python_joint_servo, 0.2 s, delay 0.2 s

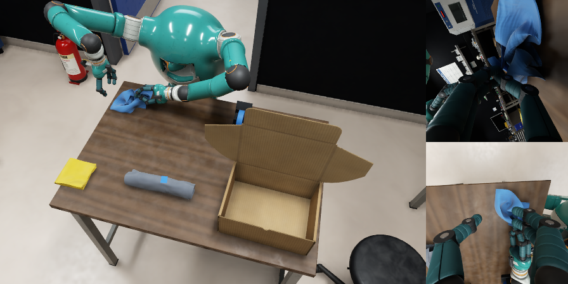R joints 151 84 -97 116 -57 94 61, 418 -217 160, -6 0 -100, -100 0 6, 52, tips 0 -35 146, 12 34 147, -12 34 146. L joints 136 51 -120 135 -55 -30 123, 345 -125 67, 3 -96 -26, 37 25 -89, 0, tips 0 3 145, 12 -2 147, -12 1 146. Torso joints 352. Base. Camera 1321 470 1184, -58 -15 -80, -25 97 1
right.servo_j([2.635, 1.459, -1.692, 2.019, -1.003, 1.633, 1.060])
right.gripper.move(0.052)
right.move_thumb(0.000, -0.035, 0.146)
right.move_index(0.012, 0.034, 0.147)
right.move_middle(-0.012, 0.034, 0.146)
left.servo_j([2.367, 0.892, -2.088, 2.359, -0.953, -0.519, 2.145])
left.gripper.move(0.000)
left.move_thumb(0.000, 0.003, 0.145)
left.move_index(0.012, -0.002, 0.147)
left.move_middle(-0.012, 0.001, 0.146)
torso.move(0.352)
base.move(0.000, 0.000, 0.000)

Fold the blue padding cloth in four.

right.servo_j([2.635, 1.460, -1.692, 2.019, -1.003, 1.633, 1.060])
right.gripper.move(0.053)
right.move_thumb(0.000, -0.036, 0.146)
left.servo_j([2.432, 0.925, -2.076, 2.375, -0.905, -0.462, 2.160])
left.move_thumb(0.000, -0.021, 0.129)
left.move_index(0.012, 0.020, 0.134)
left.move_middle(-0.012, 0.019, 0.135)
